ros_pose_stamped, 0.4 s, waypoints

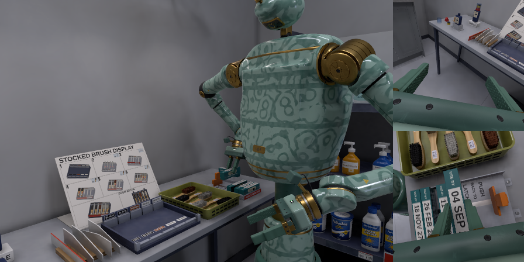R -52 -432 925, 48 15 -87, 28 -96 -1, 25. L 368 238 1004, 76 -50 -41, -58 -81 -8, 110. Base. Camera 817 759 1338, -49 -86 -14, -87 50 -3
right_pose: {position: {x: -0.0524, y: -0.4316, z: 0.9254}, orientation: {x: -0.956, y: -0.137, z: -0.255, w: 0.039}}
right_gripper: {position: 0.0254}
left_pose: {position: {x: 0.3681, y: 0.2384, z: 1.0035}, orientation: {x: 0.792, y: -0.274, z: 0.528, w: 0.135}}
left_gripper: {position: 0.1100}
base: {forward: 0.0000, left: 0.0000, turn_left: 0.000}

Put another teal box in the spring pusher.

right_pose: {position: {x: -0.0540, y: -0.4338, z: 0.8839}, orientation: {x: -0.962, y: -0.139, z: -0.231, w: 0.033}}
right_gripper: {position: 0.0158}
left_pose: {position: {x: 0.3682, y: 0.2383, z: 1.0035}, orientation: {x: 0.792, y: -0.274, z: 0.528, w: 0.135}}
base: {forward: 0.0001, left: 0.0002, turn_left: 0.000}
